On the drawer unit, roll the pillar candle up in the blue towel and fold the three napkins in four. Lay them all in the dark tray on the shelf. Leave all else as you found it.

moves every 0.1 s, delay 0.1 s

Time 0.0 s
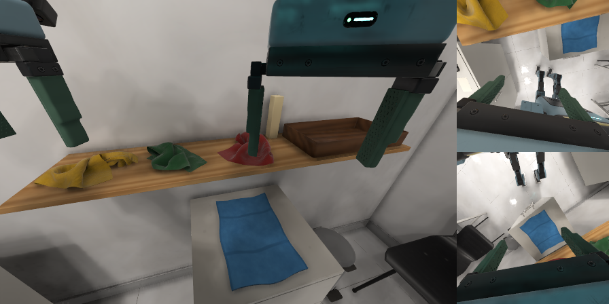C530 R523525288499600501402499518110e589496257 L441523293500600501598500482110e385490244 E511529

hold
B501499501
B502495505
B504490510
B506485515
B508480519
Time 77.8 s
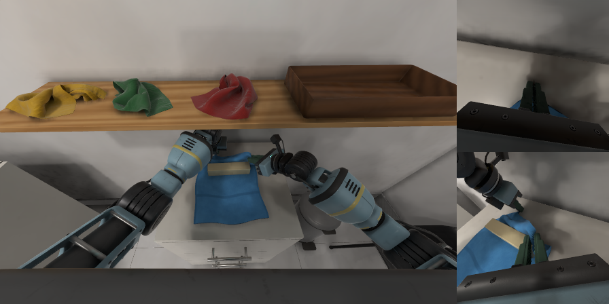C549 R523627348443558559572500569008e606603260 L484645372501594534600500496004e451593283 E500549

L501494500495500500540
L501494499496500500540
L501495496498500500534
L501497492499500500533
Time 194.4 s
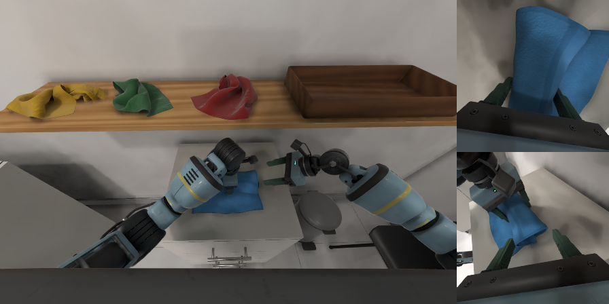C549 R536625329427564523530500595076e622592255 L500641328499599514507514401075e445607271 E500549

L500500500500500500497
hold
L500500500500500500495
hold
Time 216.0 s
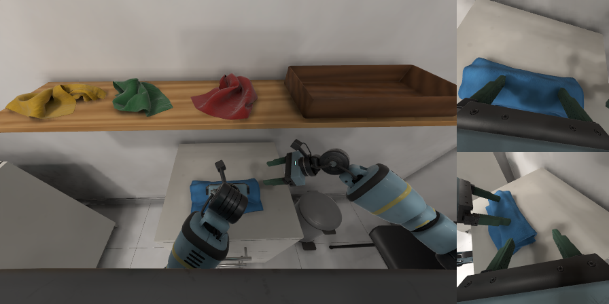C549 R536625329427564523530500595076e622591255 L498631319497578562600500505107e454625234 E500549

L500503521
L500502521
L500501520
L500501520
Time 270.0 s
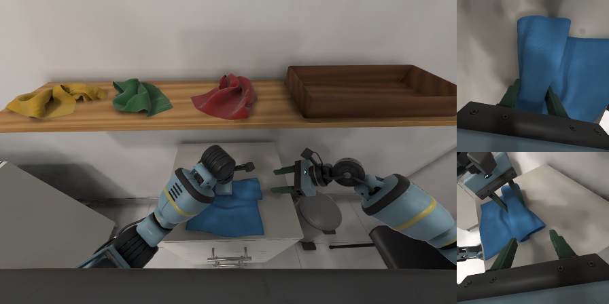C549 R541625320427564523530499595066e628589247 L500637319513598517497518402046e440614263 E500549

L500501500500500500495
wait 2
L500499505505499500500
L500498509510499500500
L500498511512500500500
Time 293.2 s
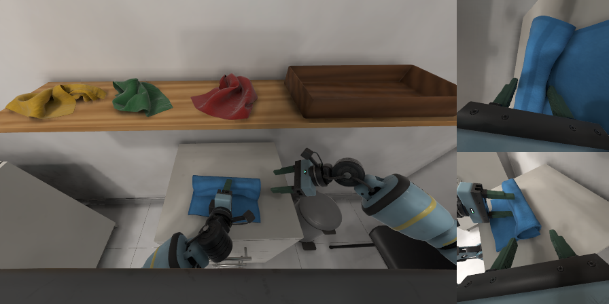C549 R541625320427564523530499595066e628589247 L500635315515543589498590457063e424626230 E500549

L499493482490500500500
L500493492485500501506
L501493495483500501500
L501492494483500501506
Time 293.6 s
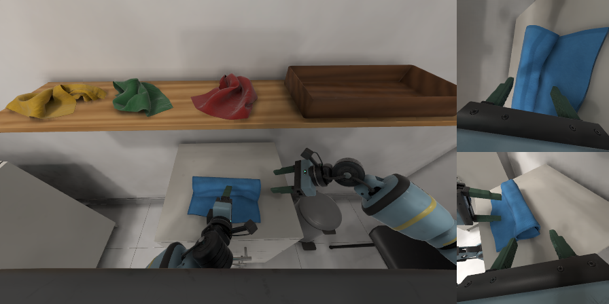C549 R541625320427564523530499595066e628589247 L500632307515554583498584445076e426626229 E500549

L500492493484500501500
L500492493484500501506
L500492493484500501500
L500494495488500500500
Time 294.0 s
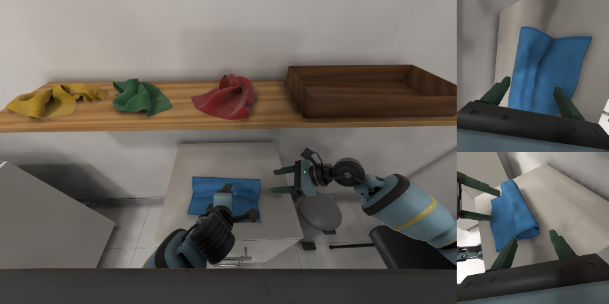C549 R541625320427564523530499595066e628589247 L500629304514573567497568426088e434626234 E500549

L500497498494500500500
L500500499
hold
hold
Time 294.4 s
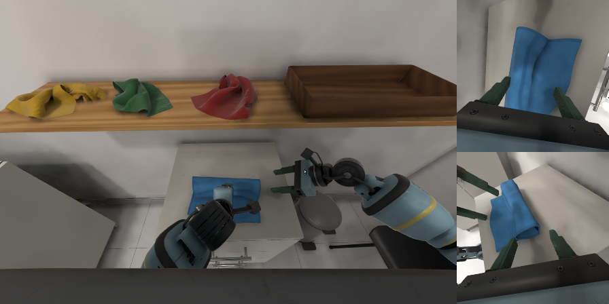C549 R541625320427564523530499595066e628589247 L500627303514580558497559419088e438626237 E500549

L500500514495500500500
L500500528489500501503
L501500535487500501500
L500501533487500500506
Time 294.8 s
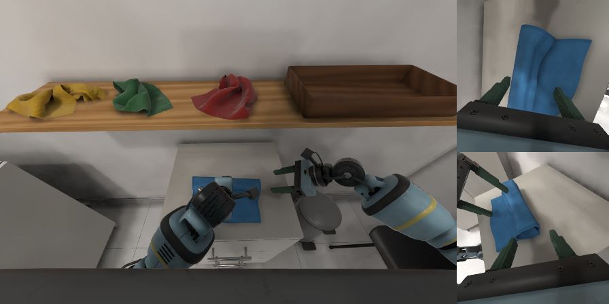C549 R541625320427564523530499595066e628589246 L500628312513587547497548412091e444623246 E500549

L500508526486500500500
L500514518486500501497
L500516510488500501500
L500514505492500500497
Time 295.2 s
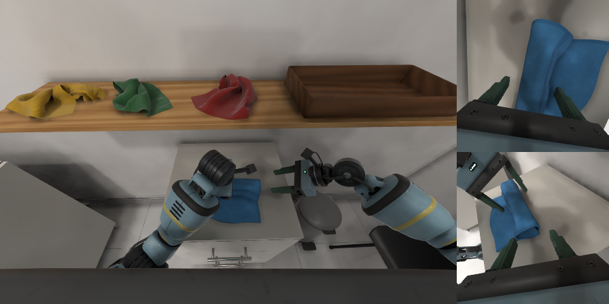C549 R541625320427564523530499595066e628589247 L500632321513594531497531405091e448619254 E500549

L499514502493500500500
L500512502494500500500
L500507501496500500500
hold
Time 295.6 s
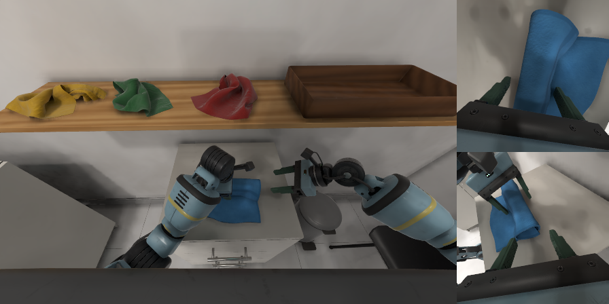C549 R541625320427564523530499595066e628589247 L500637322513597520497521402088e450617256 E500549

L500500500
hold
L500500500500499500495
L500500499
L500500498499500500495
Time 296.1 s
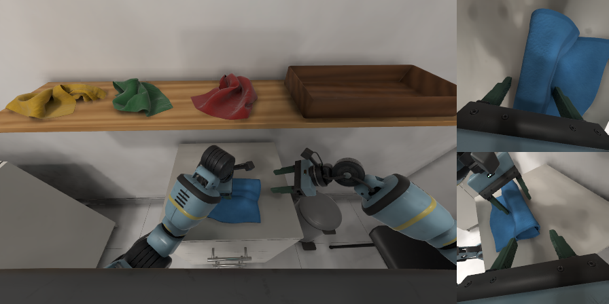C549 R541625320427564523530499595066e628589247 L500637322513597520497521402083e450617256 E500549

L500500497
L500500497498500500495
L500501497
L500500497499500501495
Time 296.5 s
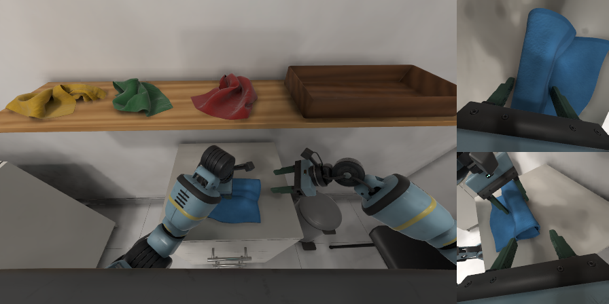C549 R541625320427564523530499595066e628589247 L500637320513598518497518402074e450617256 E500549

hold
L500500499499500500495
hold
L500500500500500500495
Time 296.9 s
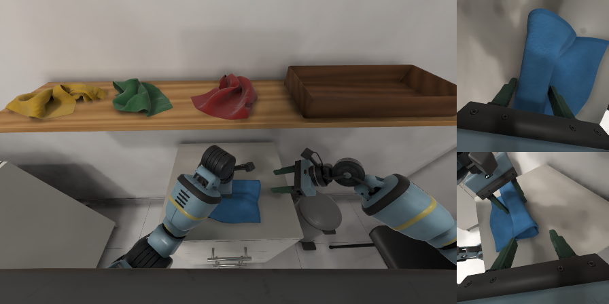C549 R541625320427564523530499595066e628589247 L500638320513598517497517402064e450617256 E500549

hold
L500500500500500500495
hold
L500500501500500500495
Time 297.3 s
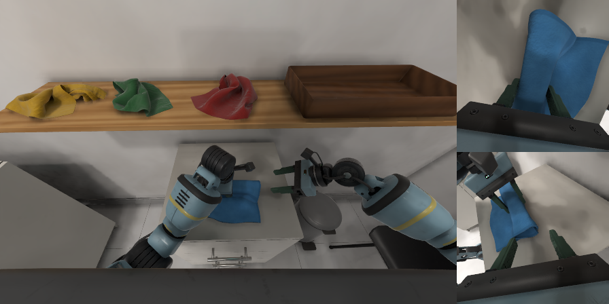C549 R541625320427564523530499595066e628589247 L500637320512598517497517402054e450617256 E500549

hold
L500500500500500500495
hold
L500501500500500500495
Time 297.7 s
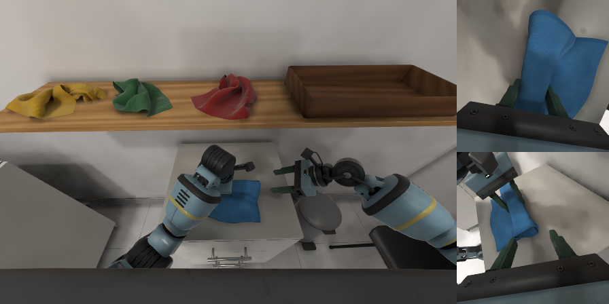C549 R541625320427564523530499595066e628589247 L500637320512598517497517402048e451617256 E500549

hold
L500501500500500500495
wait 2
L500499501507500500500
L499497501514500499500
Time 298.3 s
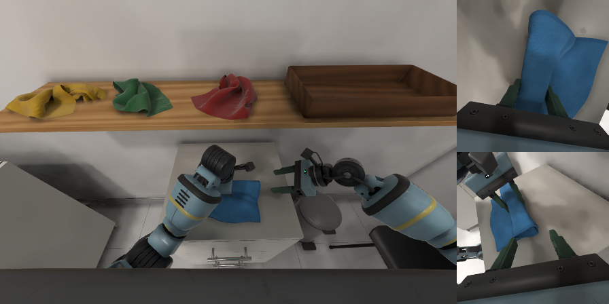C549 R541625320427564523530499595066e628589247 L500637320512598518497518402048e451617256 E500549

L499497501516500499500
L500497500516500499504
L501498500515500499500
L500498500515500499500
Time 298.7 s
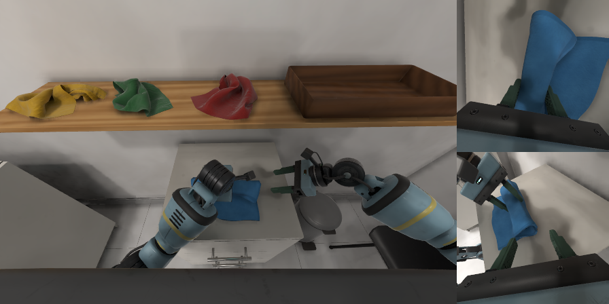C549 R541625320427564523530499595066e628589247 L500636320513591540497541409046e445621250 E500549

L500499500516500499500
L500499499516500499504
L500499499516500499500
L500499499516501499500
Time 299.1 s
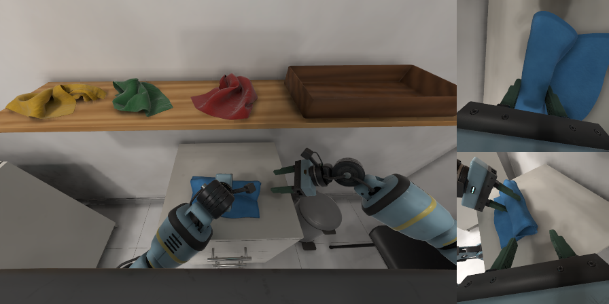C549 R541625320427564523530499595066e628589247 L500635319514579560498561421046e439624243 E500549

L500500499515500500500
L500500499515500500500
L501500499516500499500
L500500499516500499500
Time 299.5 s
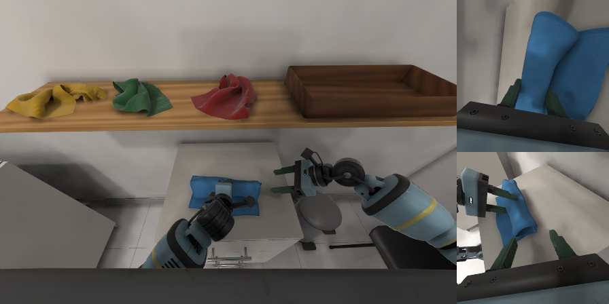C549 R541625320427564523530499595066e628589247 L500636319514563577498577437046e433626236 E500549

L500501500516500499500
L500501500515500499500
L500500499509501499500
hold
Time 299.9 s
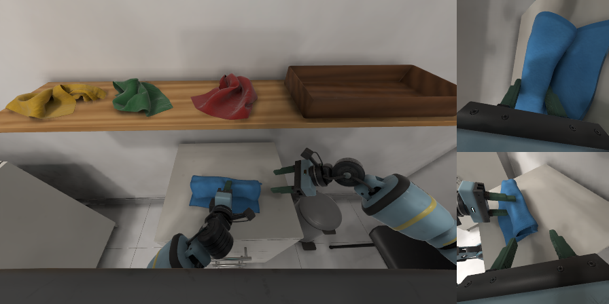C549 R541625320427564523530499595066e628589247 L500636319515544589499590456045e428627229 E500549

L500500500500500500500
hold
L500500500500500500510
L500500500500500500508
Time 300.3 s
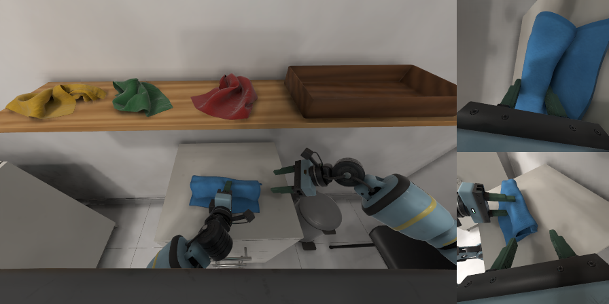C549 R541625320427564523530499595066e628589247 L500636319515544589498590456045e428627229 E500549

hold
hold
L500500499500500500503
L500499490
L500498480500500500509
